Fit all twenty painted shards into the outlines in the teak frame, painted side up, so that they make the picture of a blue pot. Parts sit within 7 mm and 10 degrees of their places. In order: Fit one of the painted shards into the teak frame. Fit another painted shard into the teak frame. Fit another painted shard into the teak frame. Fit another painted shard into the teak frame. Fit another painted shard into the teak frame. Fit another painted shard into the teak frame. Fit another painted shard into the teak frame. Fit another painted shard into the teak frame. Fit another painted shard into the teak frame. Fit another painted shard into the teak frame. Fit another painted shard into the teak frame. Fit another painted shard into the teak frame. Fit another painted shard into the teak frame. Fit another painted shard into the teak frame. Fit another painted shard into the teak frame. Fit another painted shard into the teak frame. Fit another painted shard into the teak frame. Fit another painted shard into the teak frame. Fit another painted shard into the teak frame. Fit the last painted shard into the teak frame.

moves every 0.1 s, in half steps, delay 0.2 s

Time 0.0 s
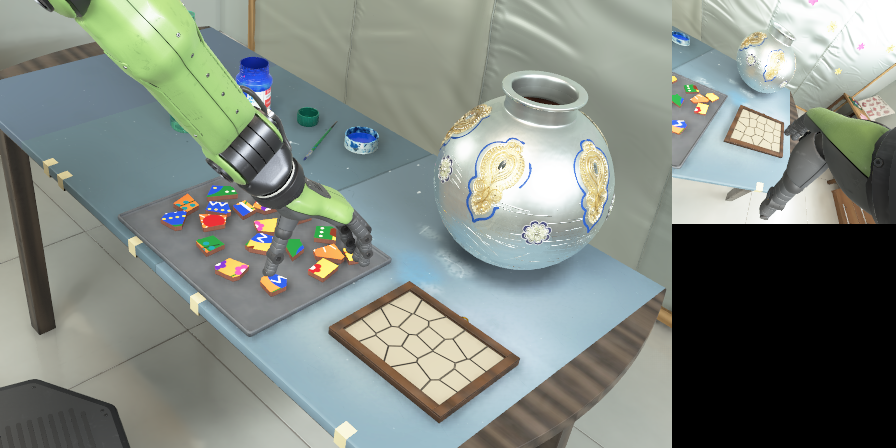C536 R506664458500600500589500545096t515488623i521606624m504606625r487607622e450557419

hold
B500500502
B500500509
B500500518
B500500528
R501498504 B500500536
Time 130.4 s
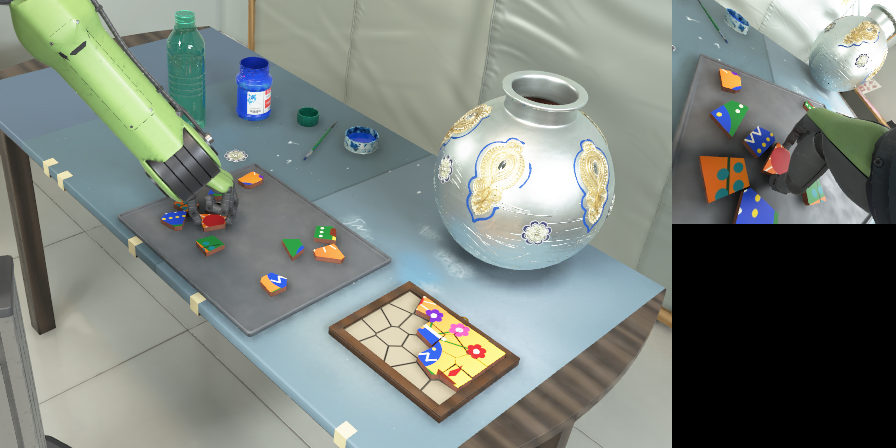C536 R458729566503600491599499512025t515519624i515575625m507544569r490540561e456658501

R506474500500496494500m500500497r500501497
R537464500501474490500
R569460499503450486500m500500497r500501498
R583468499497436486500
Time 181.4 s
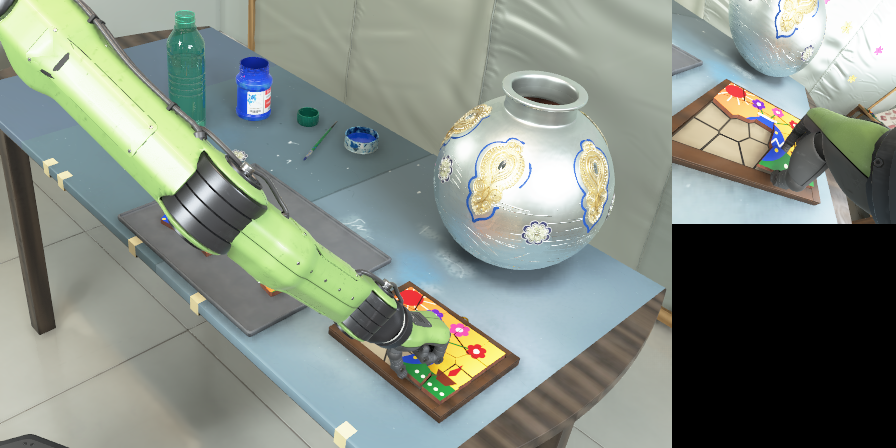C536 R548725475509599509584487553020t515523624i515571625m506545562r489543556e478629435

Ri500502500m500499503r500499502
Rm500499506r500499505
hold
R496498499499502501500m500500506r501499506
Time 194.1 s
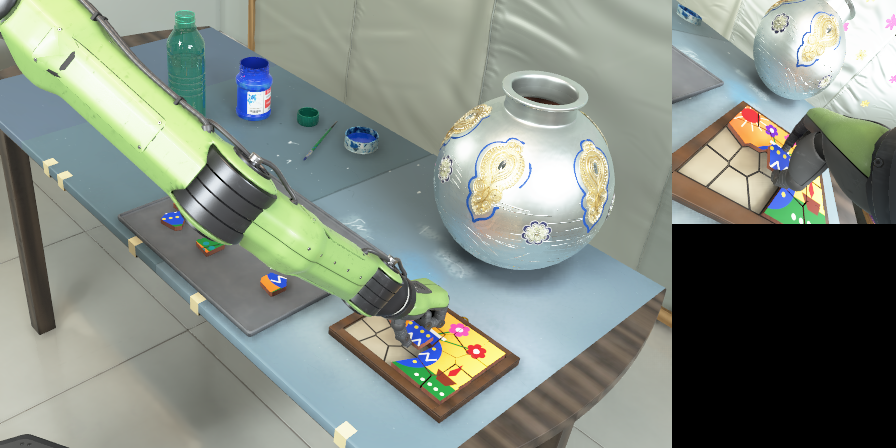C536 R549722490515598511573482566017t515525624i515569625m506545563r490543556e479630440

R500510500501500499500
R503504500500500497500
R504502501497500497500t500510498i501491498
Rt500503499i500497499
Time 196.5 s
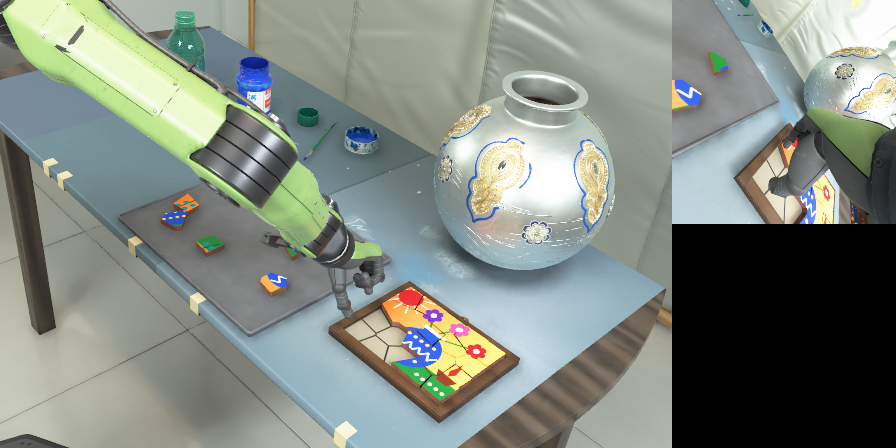C536 R522717504523597489549498587032t515514624i515580625m506544574r490540566e485617439

R401516554507518504500
R405518552506520508500
R421514545503518508500
R445512532500512508500
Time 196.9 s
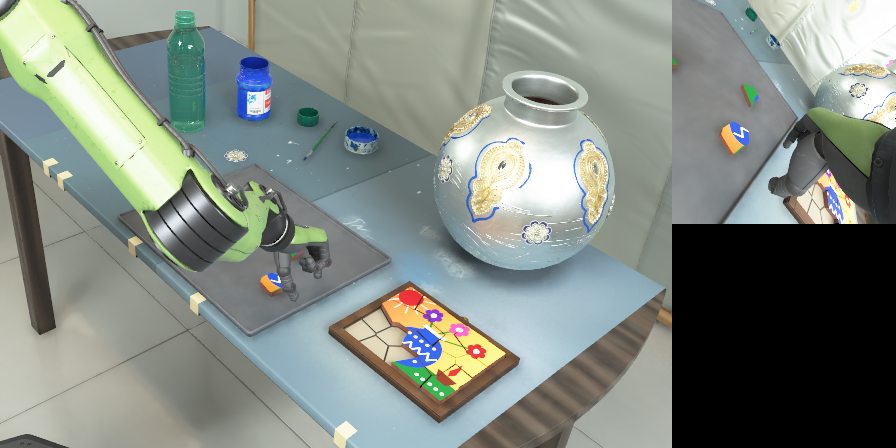C536 R501720515521597491557495582032t515514624i515580625m506544574r490540566e473635434

R470508516500506506500
R490504504
hold
hold
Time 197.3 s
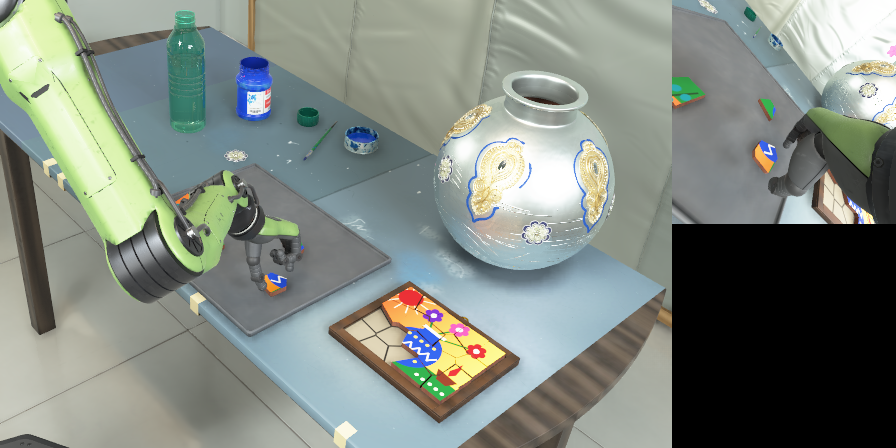C536 R491722520516598490563498578032t515514624i515580625m506544574r490540566e460650436

R494510517500498500500
R491522531500494500500
R494524525
R499518510t500502500i500497500
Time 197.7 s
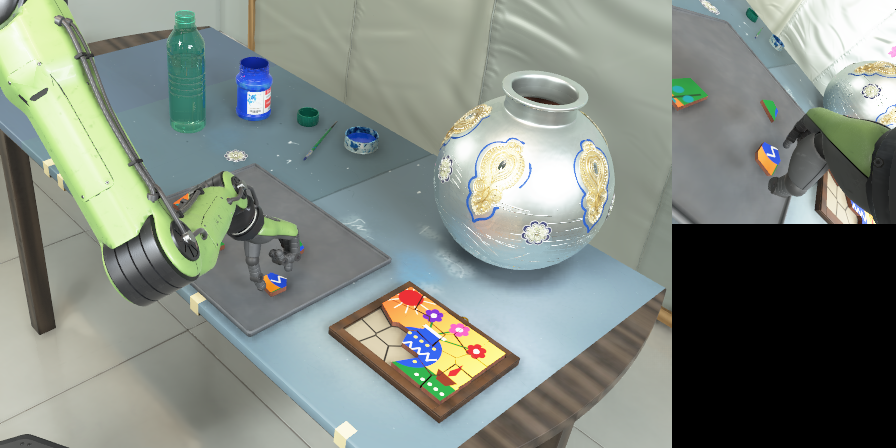C536 R490723523516598490562498578032t515514624i515580625m506544574r490540566e459651437

R500516500499500501500t501505500i501496500
R500516500t500503500i500497500
R500512500t500510500i500490500
Rt500502500i500497500
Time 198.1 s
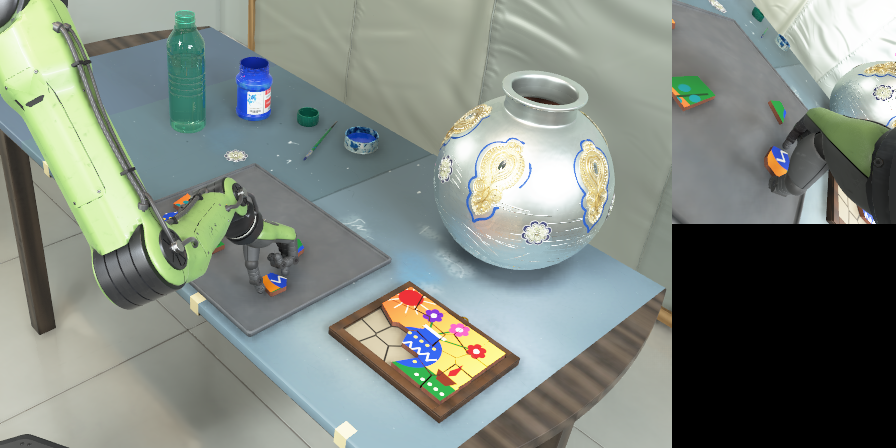C536 R490728525516598490561499579028t515517624i515577625m506544574r490540566e454657441

Rt501507499i501493499m500500498r500500498
Rt501511498i502489498m500500497r500500497
Ri501488498m500500497
Rt501512498i501488498m500500497r500500497
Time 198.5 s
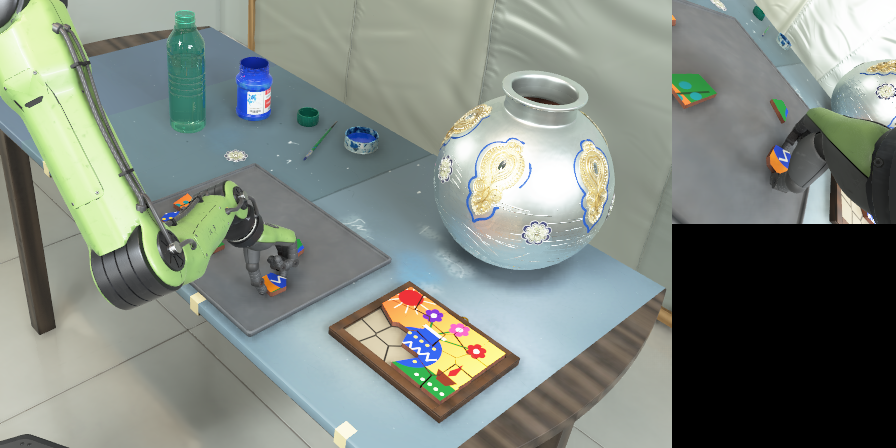C536 R490729525515598490561499579022t515521624i515573625m506544573r490540565e454657441

Rt501513498i501488498m500500497r500500497
R500496500m500500497
R500490500m500500497r500501497
R500482500501500499500i501487497m500500497
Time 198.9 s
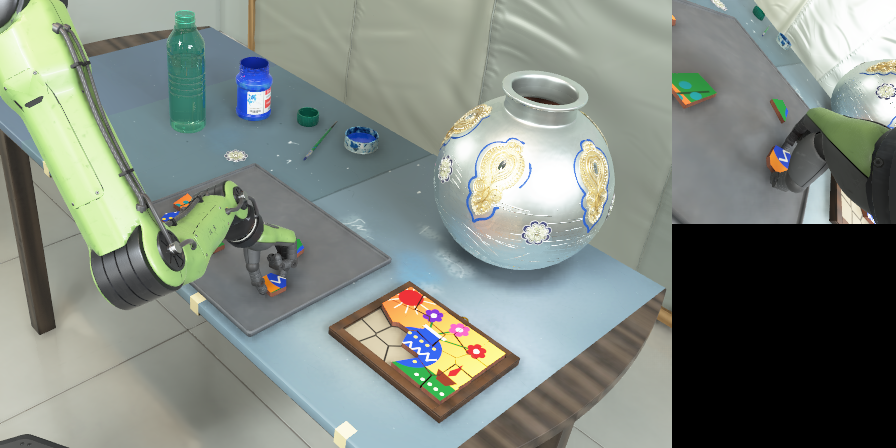C536 R490729525515598490561499579021t515522624i515572625m506544569r490540561e454657441

R504472499500504497500
R531462480493522496500m500500497r500501497
R561458459486544494500
R579466446484560493500
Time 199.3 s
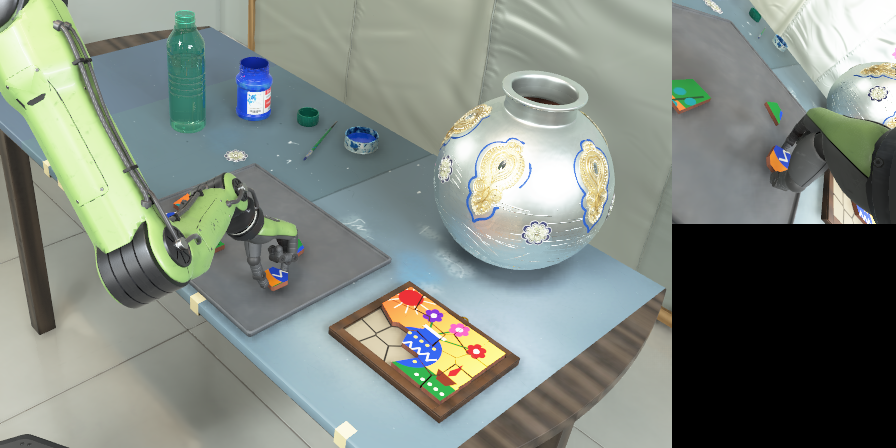C536 R491724524516598489563498577021t515522624i515572625m507544565r490541559e456655440

R582478444486566491500m500501499r500501499
R581488442489568489500
R581490442493570487500
R578494442497570486500
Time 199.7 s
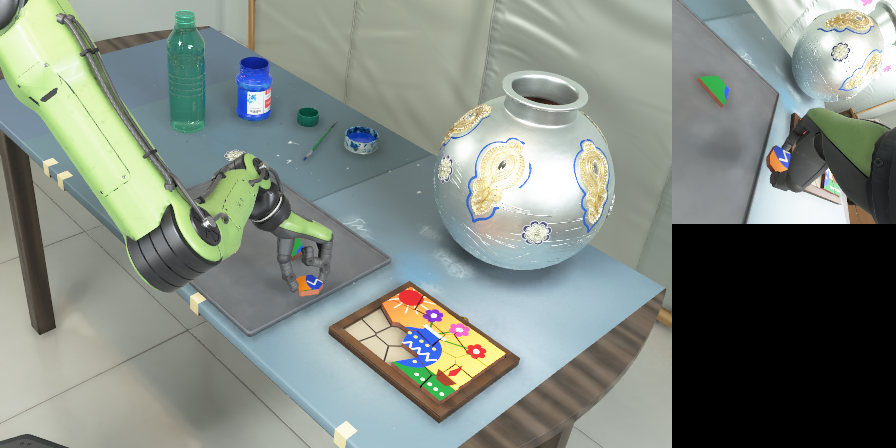C536 R509718511512595471593500538021t515522624i515572625m507544563r490543556e466651445

R576498444499568484500
R575500445501568484500
R575502445504568482500
R572504442507568479500
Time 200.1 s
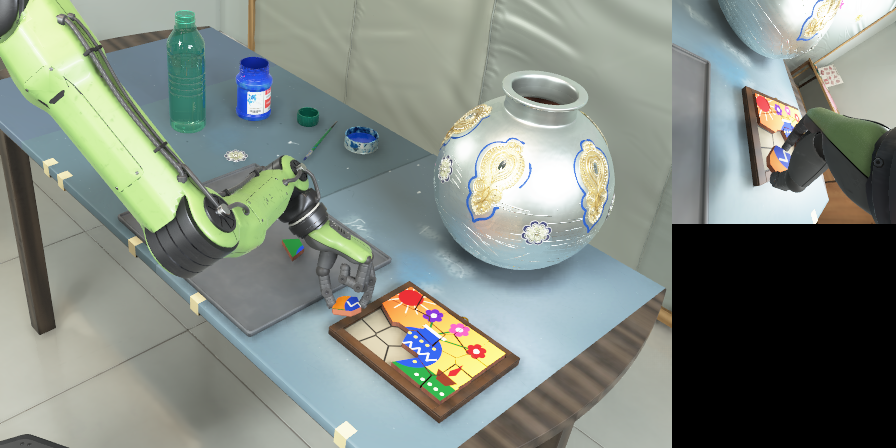C536 R523718500506594466599491494021t515522624i515572625m507545563r490543556e469651451

R568504444509564477500
R552504453507552482500
R537502466506538486500
R518500482503520492500
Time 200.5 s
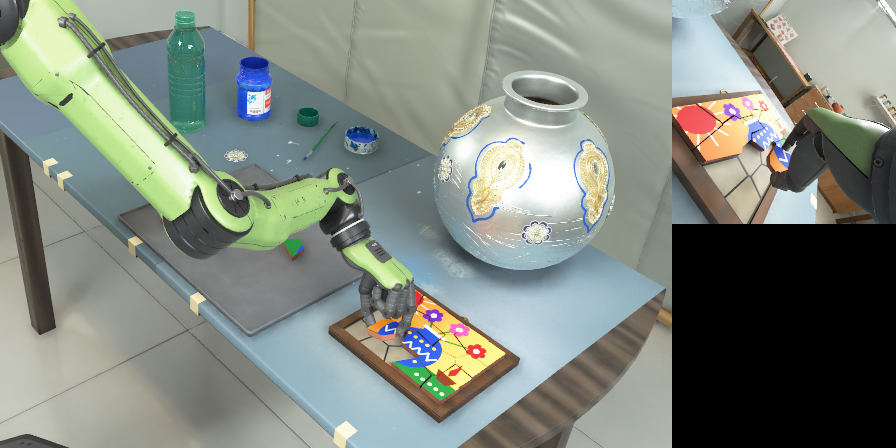C536 R538719490504595468583480448021t515522624i515572625m507545563r490543556e472652461

R504498493
hold
hold
R500500500 B500500501
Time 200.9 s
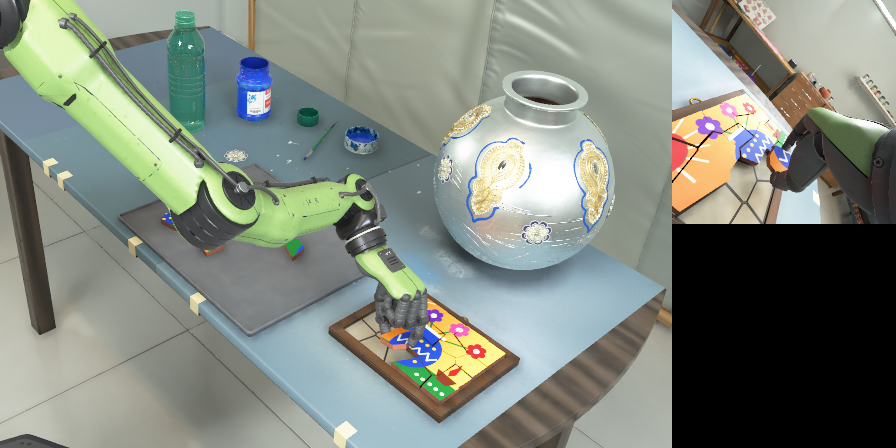C536 R541720486504595470575477438021t515522624i515572625m507545563r490543556e473651465

B500500509
B500500522
B500500528
B500500521
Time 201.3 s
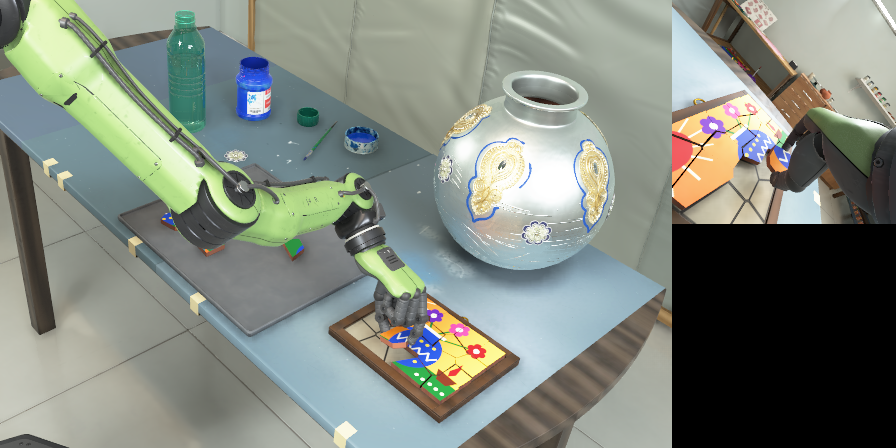C536 R541720489505595470576477439021t515522624i515572625m507545563r490543556e473651466

hold
hold
R500502497 B500500500
R499510496500504503500
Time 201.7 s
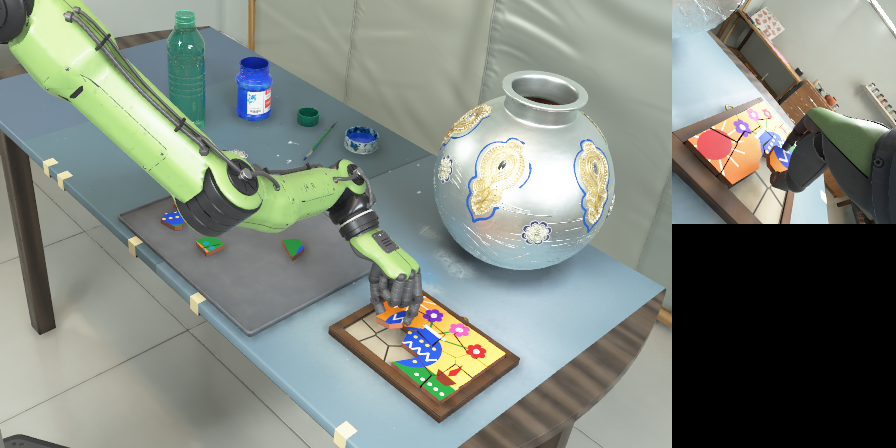C536 R540720498506595470579477443021t515522624i515572625m507545563r490543556e474651472

R497520494499506504500
R499520496501504504500
R500518497
R499514499501500501500
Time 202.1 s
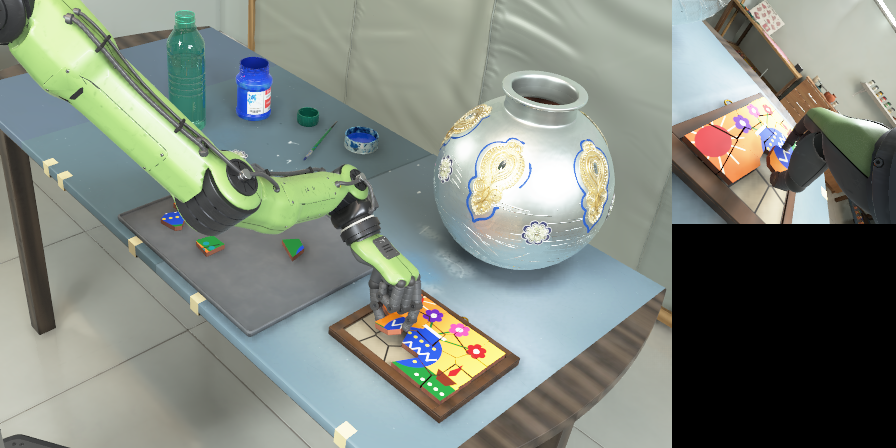C536 R540722497503595470578478441021t515522624i515572625m507545563r490543556e473652474

R500508500501500501500
R503504503503500500500t500513497
R506502503t499510498i501491498
R504502501t500503500i500497500
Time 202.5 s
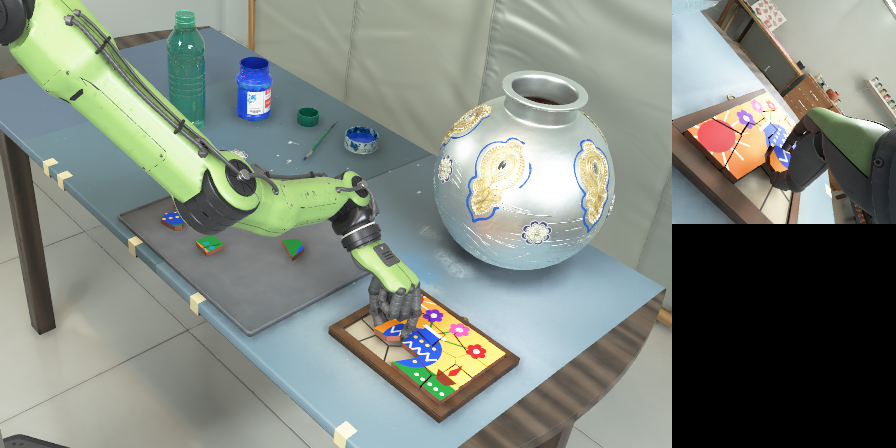C536 R540725497502596471578480441021t515522624i515572625m507545563r490543556e473653475

Rt501499500i500501500
R500502500t501498500i500502500
Rt500497500i500503500
Rt500497500i500503500
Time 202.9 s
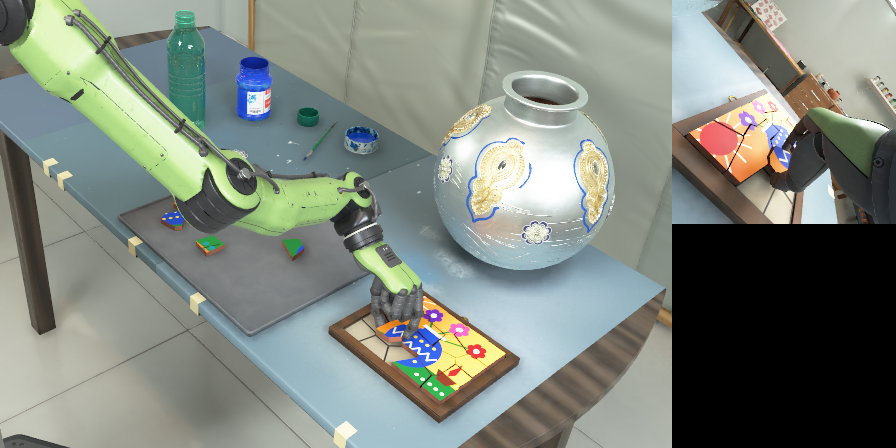C536 R540726497502596472578481441024t515520625i515573625m507545563r490543556e473653476

Rm500499503r500499503
Rt500498500m500499505r500499504
R496498501t500498500
R494496503m500500502
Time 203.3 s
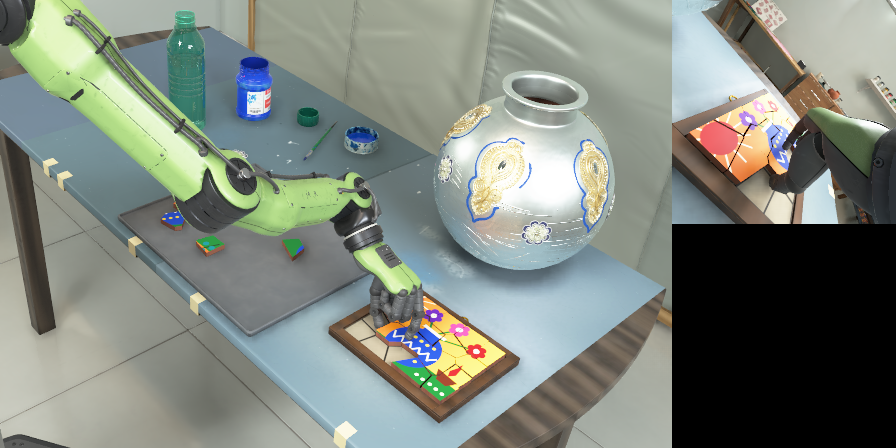C536 R540726497502596472578481441027t515518624i515576625m507544565r490542557e473653476

R494496503m500500502r500499502
R496494504m500500504r500499504
R497484503499500499500m500500505r500499505
R494474503496496499500t500496500i500504500m500500504
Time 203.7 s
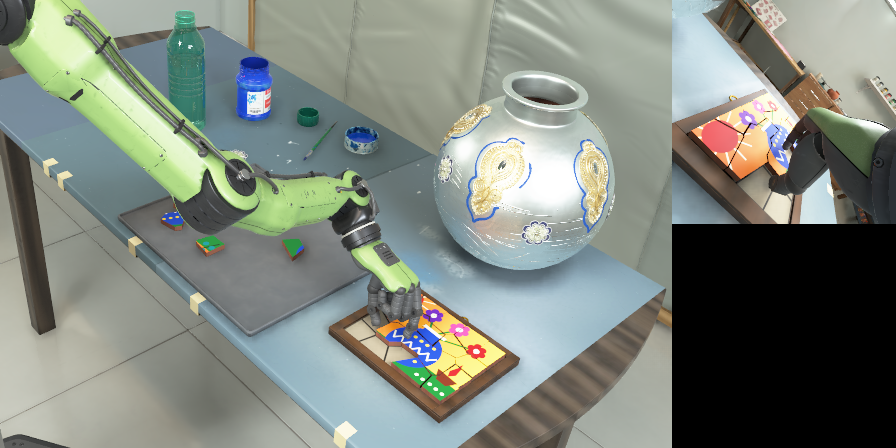C536 R539725498502596472578481441029t515516624i515577625m506544568r490541561e473653475

R476466510490474501500t500494500i500507500m500500503r500500502
R452466514486448508500i500506500r500500501
R434476515484434513500
R425488515487428516500
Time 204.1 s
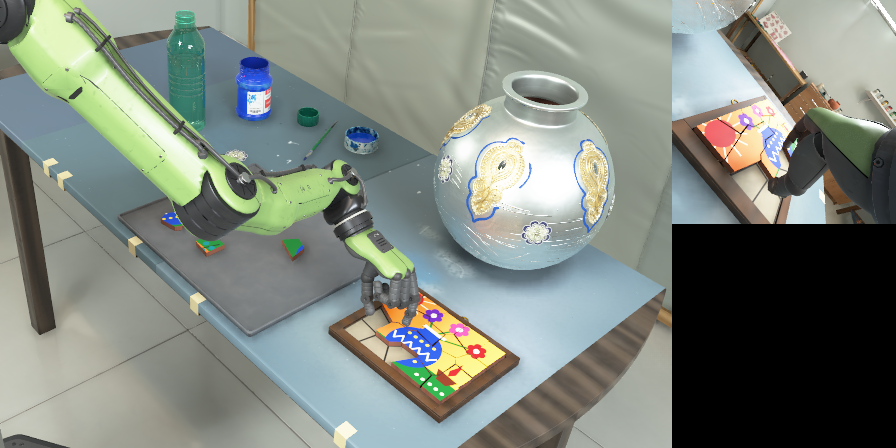C536 R535718499507594467588478458036t515512624i515582625m506543574r490541565e473651466

R424498517489426517500r500500501
R424502517490426518500
R422504518490426518500
R422504518491426520500
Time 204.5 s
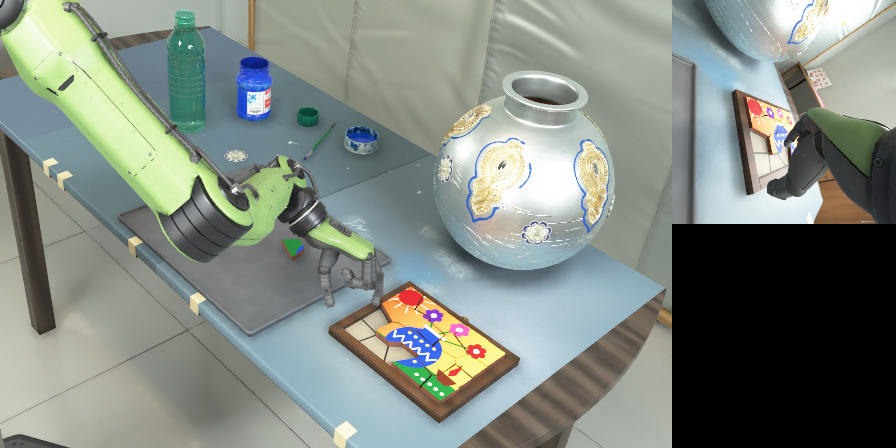C536 R521716501514592464599486504038t515510624i515583625m506543574r490540566e473646453

R421506517494426520500
R419510515497426520500
R419514515500426523500
R418516517503426523500
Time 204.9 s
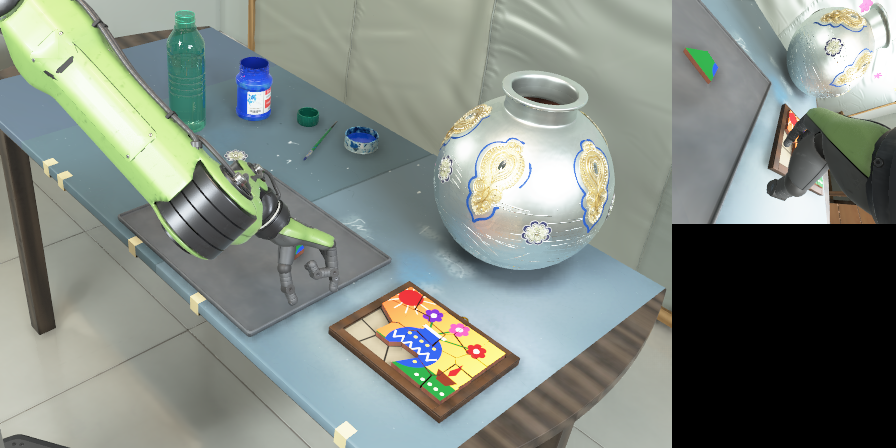C536 R505716505521593468583501556038t515510624i515583625m506543574r490540566e474636442

R414516515508428525500
R415516514514432525500
R431514510514448523500
R452510503513464516500
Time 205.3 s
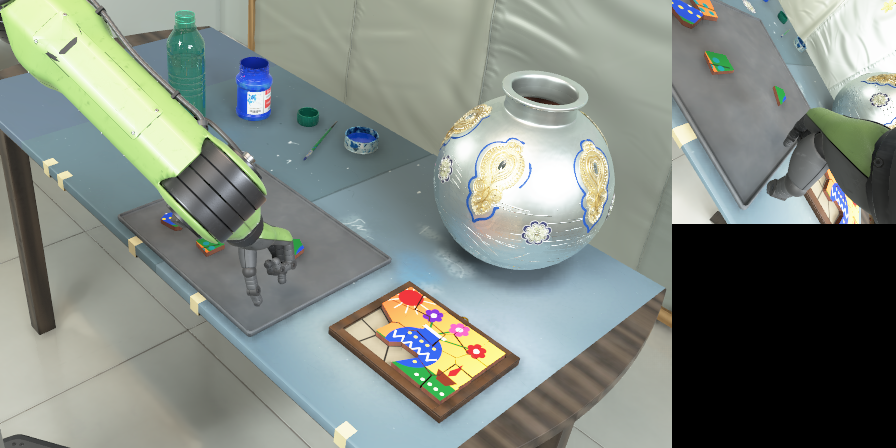C536 R485720509517597485535509593038t515510624i515583625m506543574r490540566e477625436

R476506501507482510500
hold
R500500500
hold
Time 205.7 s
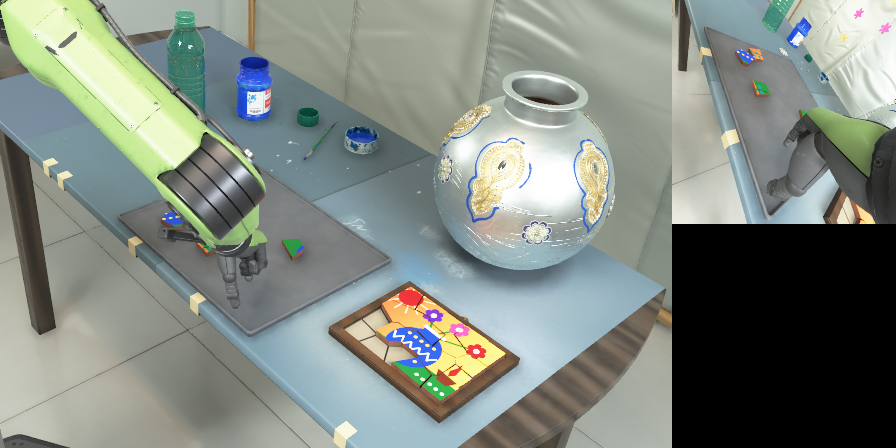C536 R478721510512599493519505598038t515510624i515583625m506543574r490540566e477624435

B500500501
B500500507
B500500519
R500500503 B500500534
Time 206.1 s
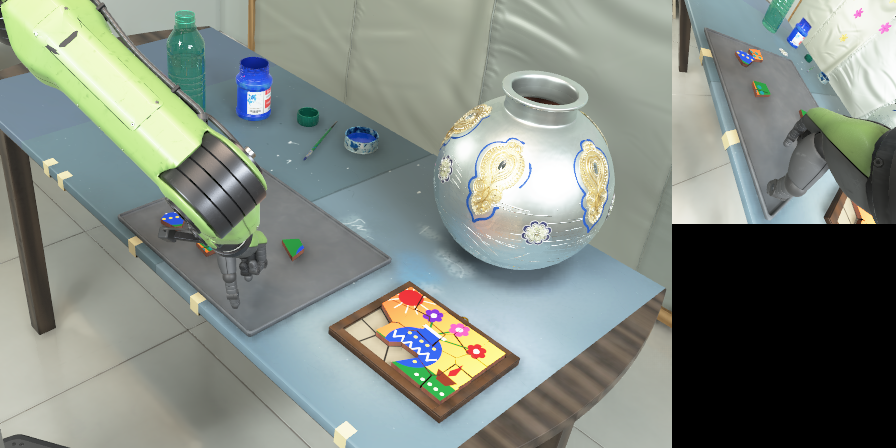C536 R478721510511599493519505598038t515510624i515583625m506543574r490540566e478624435

R499498504500500500500 B500500548
B500500559
B500500566
B500500572
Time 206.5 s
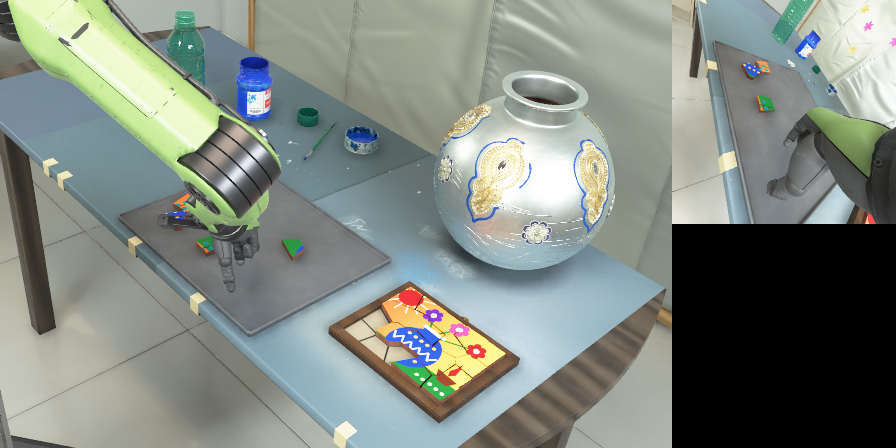C536 R473721522512599494508505600038t515510624i515583625m506543574r490540566e480624445

B500500575
B500500575
B500500573
B500500567
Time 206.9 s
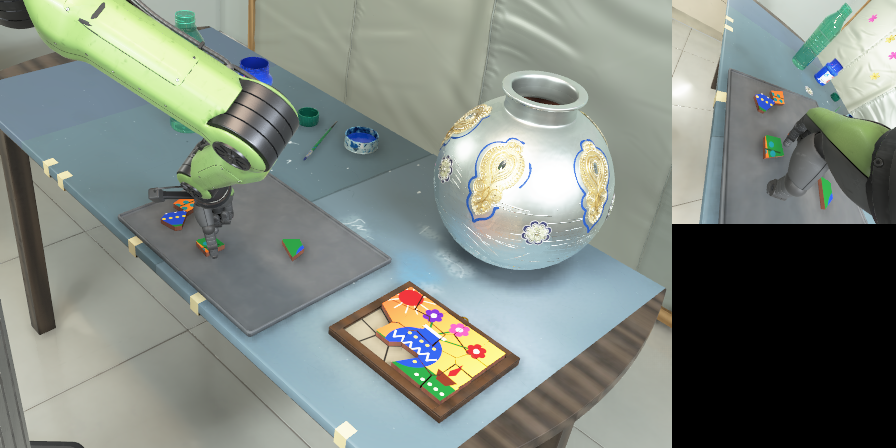C536 R460721544513599497487505599038t515510624i515583625m506543574r490540566e484624469

B500500559
R500500500 B500500548
B500500536
B500500522
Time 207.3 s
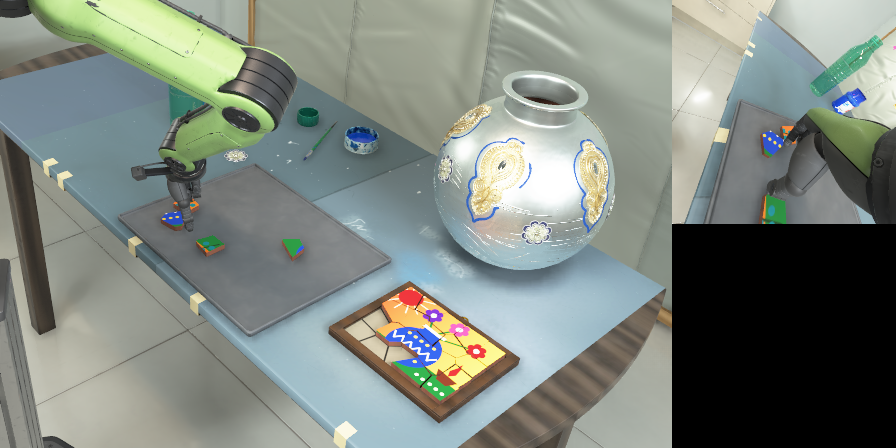C536 R444721561514599500466505594038t515510624i515583625m506543574r490540566e482623496

hold
R501502499
hold
R500500500
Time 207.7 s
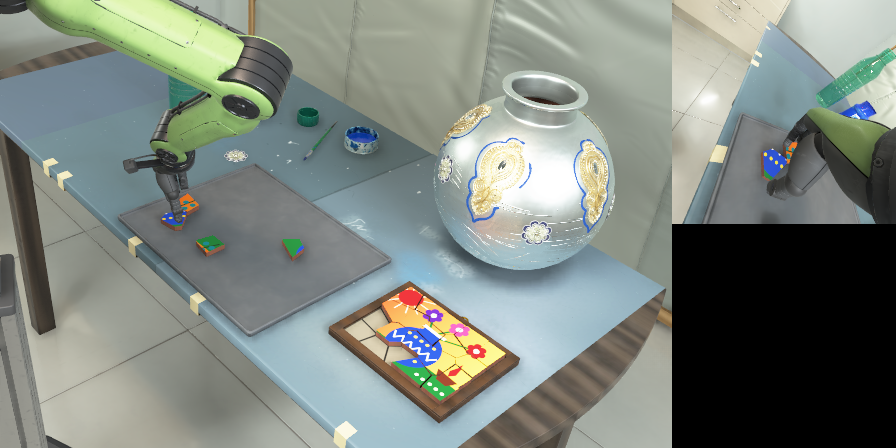C536 R441721564514599500463505593038t515510624i515583625m506543574r490540566e481623501

hold
hold
R500502500
R499518504506500500500
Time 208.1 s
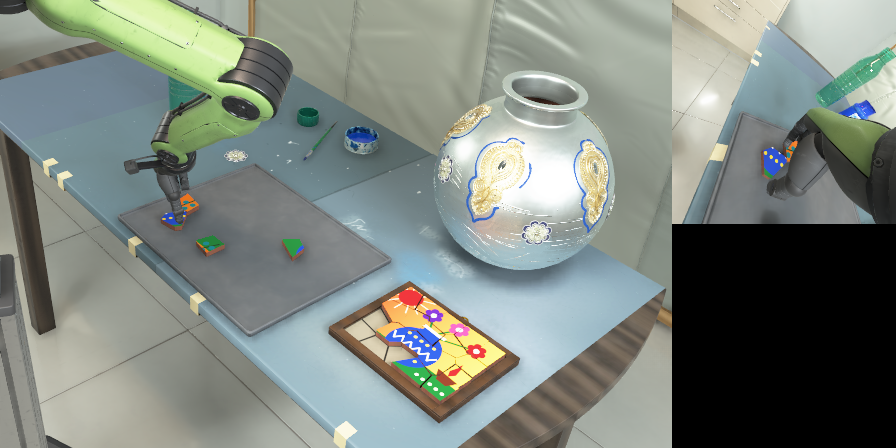C536 R441721564513599500463505593038t515510624i515583625m506543574r490540566e481624501

R496536510511500500500t500503500i500497500
R494536506511500500500t500505500i500496500r500500499
R496524501t500503500i500497500r501500500
R500514500t500509500i500491500
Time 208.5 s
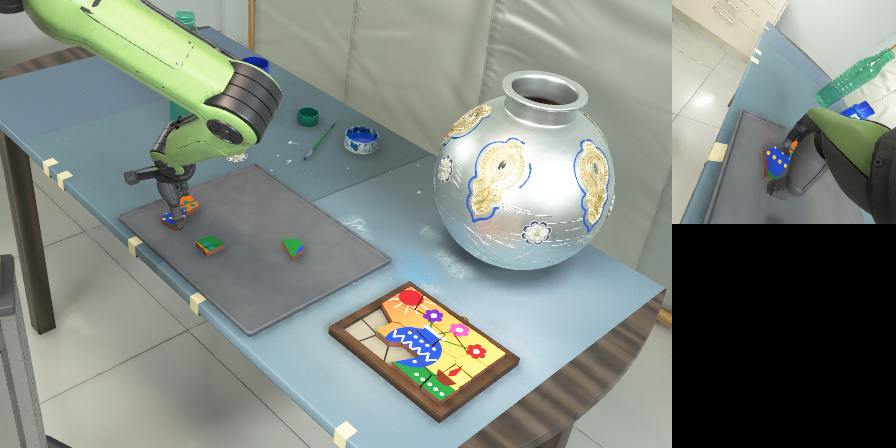C536 R440727565513599506463500593035t515512624i515581625m506543574r490540566e476633493

Rt500509500i500495500
Rt500504500i500495500
hold
Rt500505499i501491499m500500498r499500498
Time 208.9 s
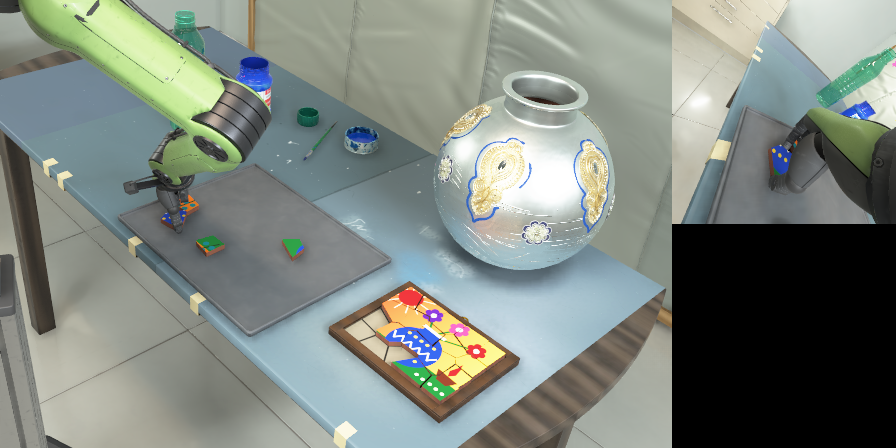C536 R440729565513599507463499593027t515517625i515576626m506543574r491540566e475635492

Rt501511498i502486497m500500497r499500497
Rt501512498m500500497
R499496501t501514498i501486498m500500497r500500497
R499490501i501487498m500500497r500500497
R500480500497500500500m500500497
R506472503494500497500m500500497r500501497
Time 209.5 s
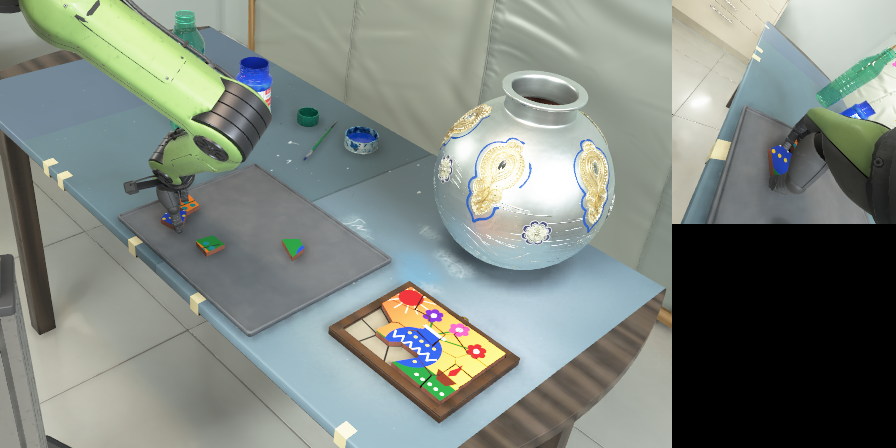C536 R440729566513599507463499593026t515517624i515574625m507544571r490541563e475635492

R531462514493498490500
R561458527489496483500m500500497r500501497
R582466537489498477500
R593480543493502476500m500500497r500501498
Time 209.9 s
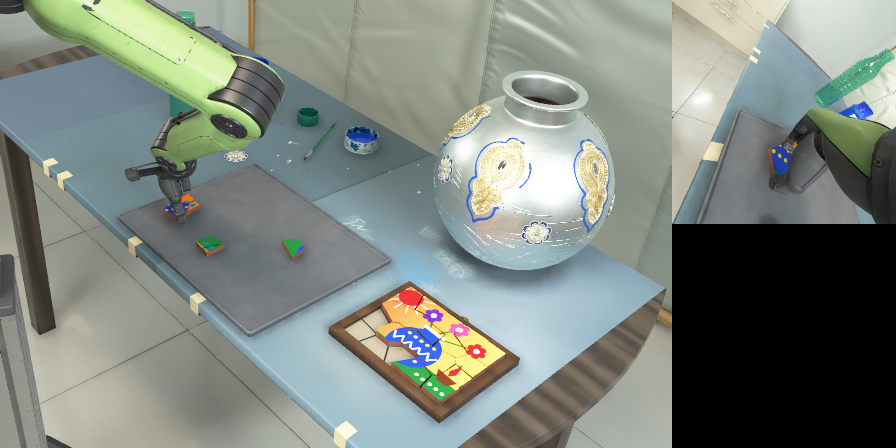C536 R445722567518598502462505592026t515517625i515574625m507544567r490542559e482620506

R598488544497508480500
R600492544500516486500
R603496544507526496500m500501499r500501499
R605500543513536504500
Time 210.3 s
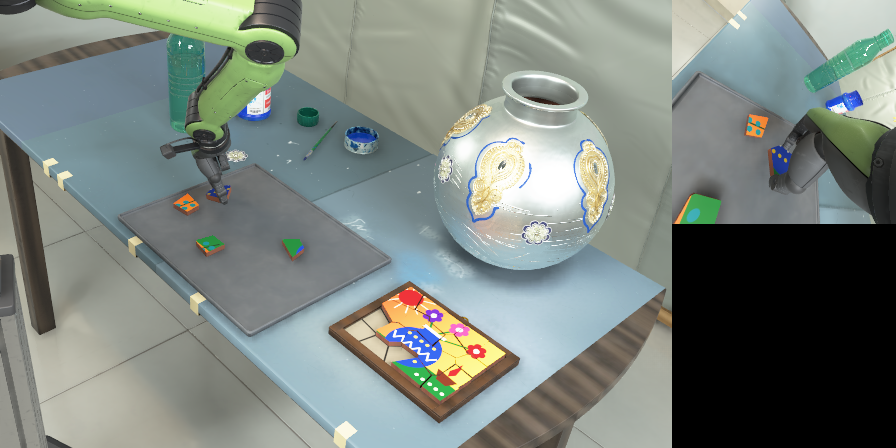C536 R463718575531595497465514593026t515517625i515574625m507544564r490542557e484610519

R605504540520546514500
R600506535524550521500
R582508526521542521500
R557508517518532516500
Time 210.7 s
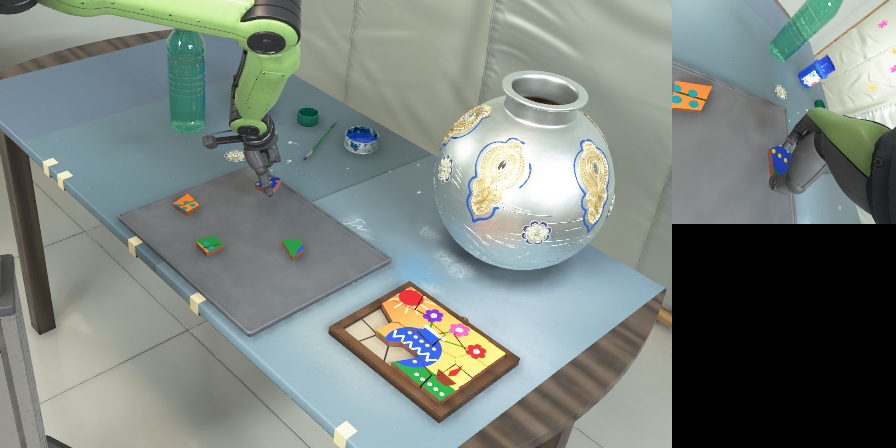C536 R488718586526597498494504600027t515517625i515574625m507545563r490543556e484612519

R528504511511518508500
hold
hold
hold
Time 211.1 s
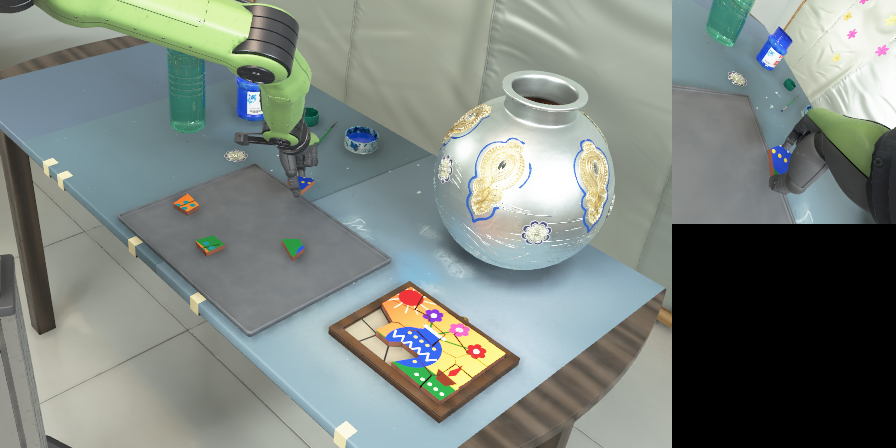C536 R497719589515599504514494599027t515517625i515574625m507545563r490543556e483618516

R500500500
B500500494
B500500482
B500500468
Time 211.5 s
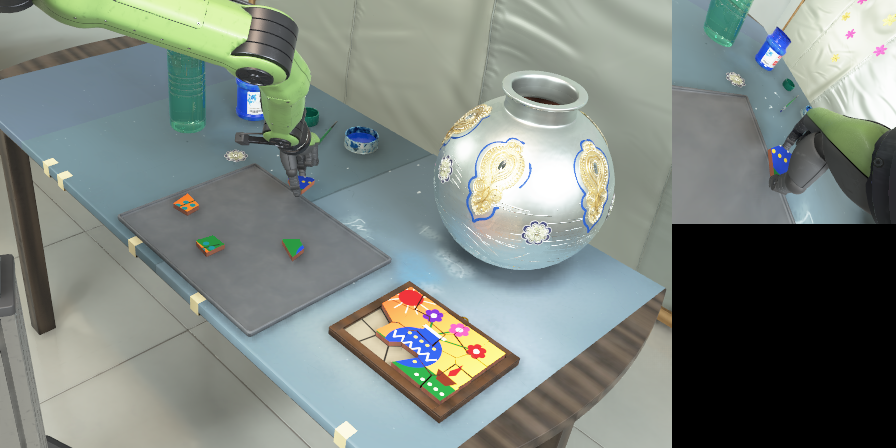C536 R498719589516599504514494599027t515517625i515574625m507545563r490543556e483618515

R501500496 B500500456
B500500446
B500500437
R501500499 B500500430
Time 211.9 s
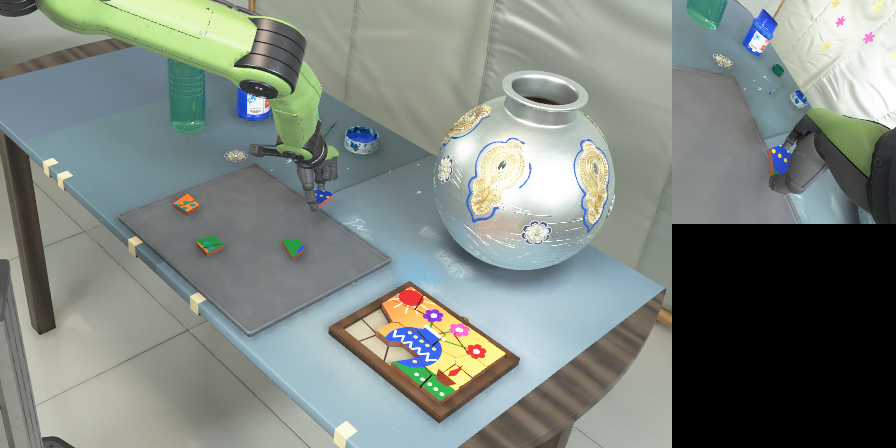C536 R509719575516599502524494597027t515517625i515574625m507545563r490543556e486618506

B500500425
B500500422
B500500422
B500500424
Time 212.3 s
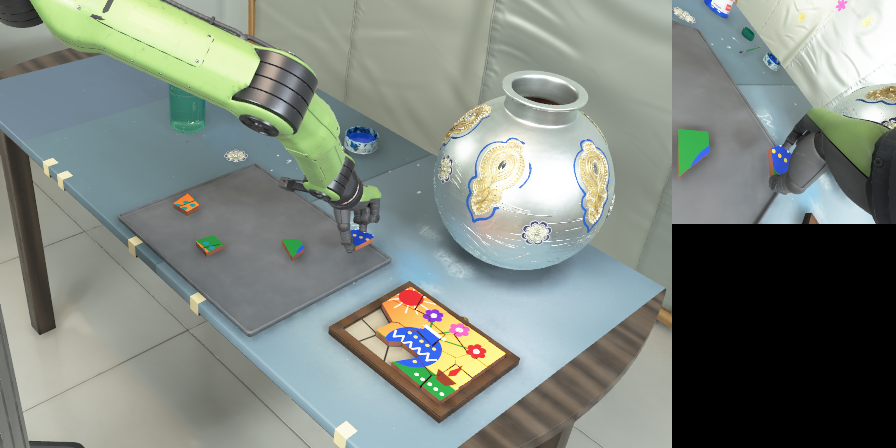C536 R529719539516599498546494588027t515517625i515574625m507545563r490543556e490618474

B500500428
B500500434
B500500443
R499498501 B500500453
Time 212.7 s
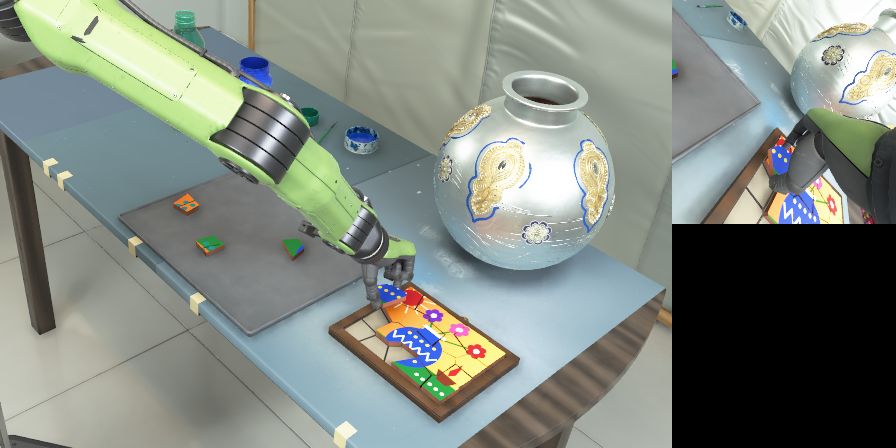C536 R538719506515599495562494578027t515517625i515574625m507545563r490543556e488618454

B500500464
B500500476
R499498501 B500500489
R499498504
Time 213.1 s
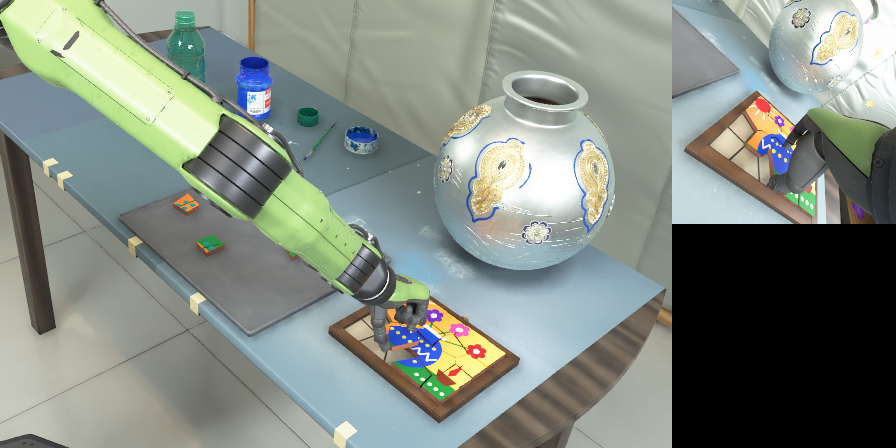C536 R541719484515599493572494569027t515517625i515574625m507545563r490543556e484618436

hold
hold
hold
hold
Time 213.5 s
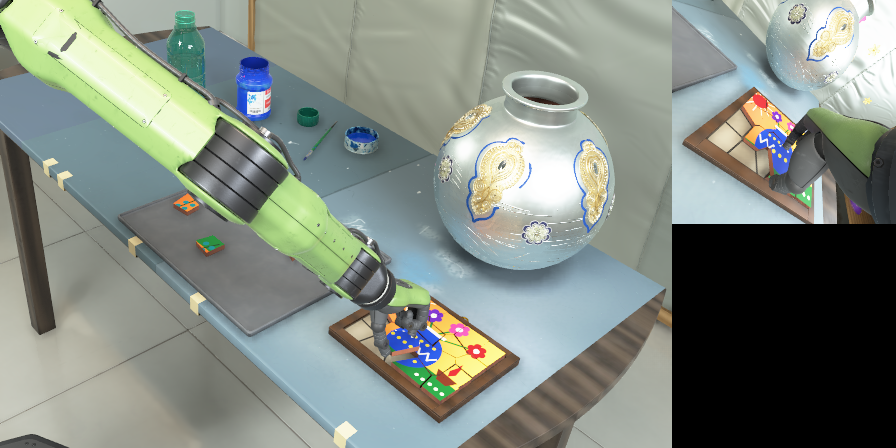C536 R541719482515599493573494568027t515517625i515574625m507545563r490543556e483618434

R499510507501500496500
R499520516503502492500
R499524513
R499520504501500496500
R500514500
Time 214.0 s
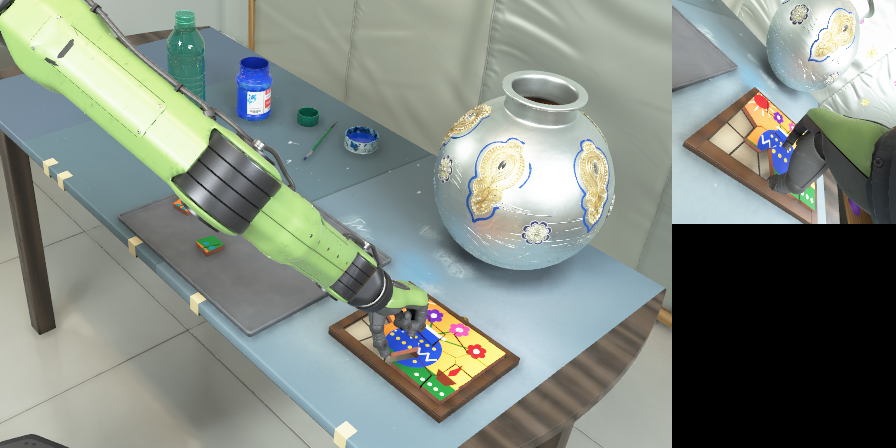C536 R541722484518598494573490568027t515517625i515574625m507545563r490543556e479625433

R500510500501500499500
hold
R501502501t501511498i501490498
R501502501t500504500i500497500
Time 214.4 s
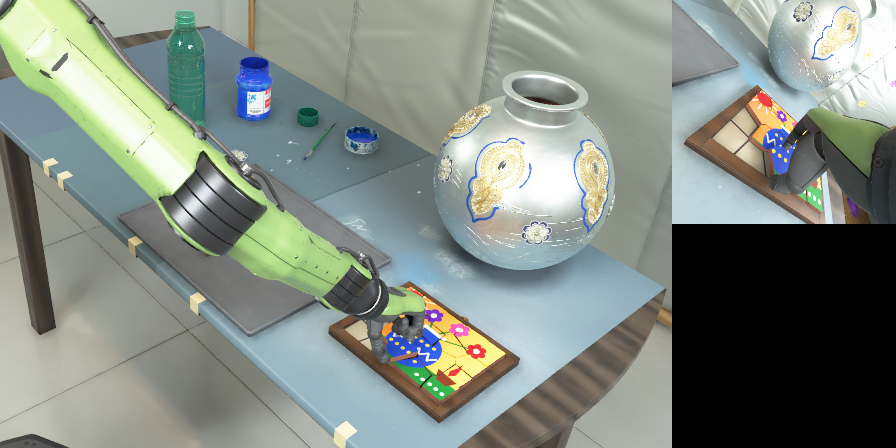C536 R541725485519598495573489568027t515517625i515574625m507545563r490543556e477629433

R500502500t500499500i500501500
Rt500498500i500502500
R500500500t500497500i500503500
Rt500496500i500503500
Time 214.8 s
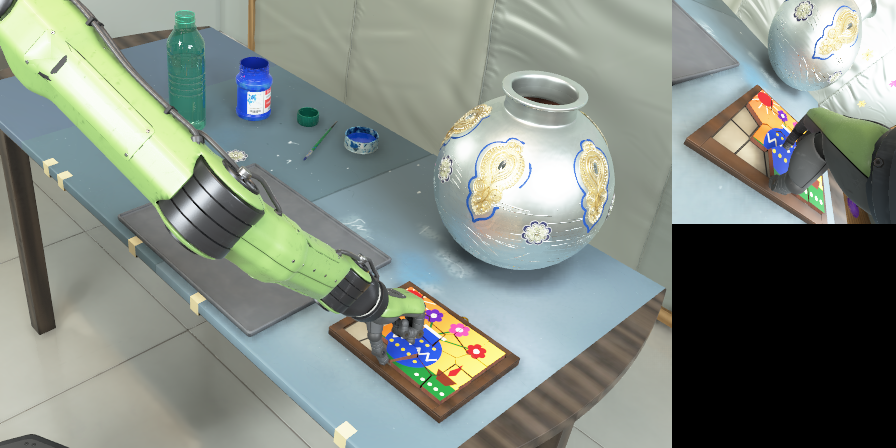C536 R541725485520598495573489568028t515516625i515575626m507545563r490543556e477630433

Rt500498500i500503500m500499502r500499502
Rm500499503
R499500499r500499502
R497498497499500501500i500501500
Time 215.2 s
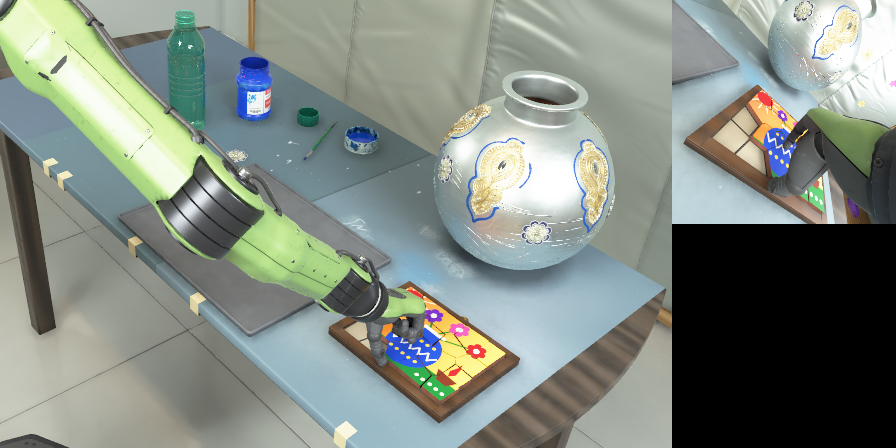C536 R541725485520598495573488567033t515513625i515579626m507544563r490543556e477630433

R494496497
R494492497499500501500m500500503r500499503
R497484497497500503500t500501500m500500505r500499505
R496474504497500503500t500504500i500495500m500500508r500498507
